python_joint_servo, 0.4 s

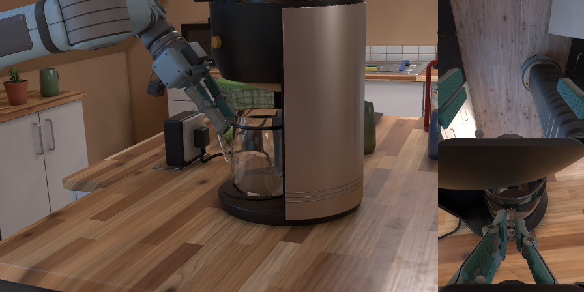R joints -1 102 112 -116 104 -64, 282 -586 133, -8 -65 -76, -99 12 0, 10. L joints 105 19 3 -5 -107 -20, 522 386 181, 0 0 -100, 0 -100 0, 120. Torso joints 477. Camera -640 -1006 356, 88 41 -25, 41 -91 -4
right.servo_j([-0.014, 1.775, 1.960, -2.016, 1.819, -1.117])
right.gripper.move(0.010)
left.servo_j([1.841, 0.336, 0.047, -0.092, -1.874, -0.352])
left.gripper.move(0.120)
torso.move(0.477)

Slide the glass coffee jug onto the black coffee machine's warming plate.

right.servo_j([-0.017, 1.765, 1.966, -2.030, 1.828, -1.113])
right.gripper.move(0.000)
left.servo_j([1.845, 0.336, 0.040, -0.094, -1.870, -0.352])
